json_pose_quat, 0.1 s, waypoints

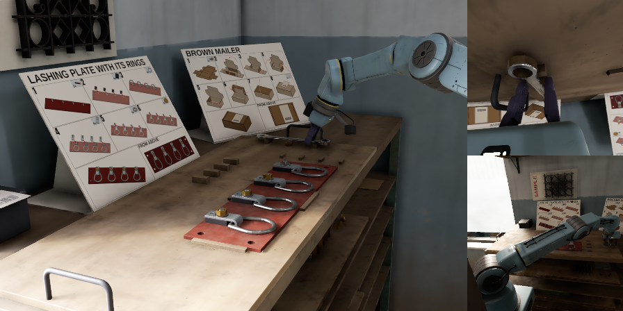R 652 -508 855, 42 -1 -91, 2 100 0, 28. Base. Camera 256 816 1187, 41 -87 -26, -91 -42 -2
{"arm": {"position": [0.652, -0.508, 0.855], "rotation": [0.213, 0.009, 0.977, -0.004], "gripper": 0.028}, "base": [0.000, 0.000, 0.000]}

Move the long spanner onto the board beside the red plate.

{"arm": {"position": [0.651, -0.508, 0.855], "rotation": [0.216, 0.007, 0.976, -0.007], "gripper": 0.000}}
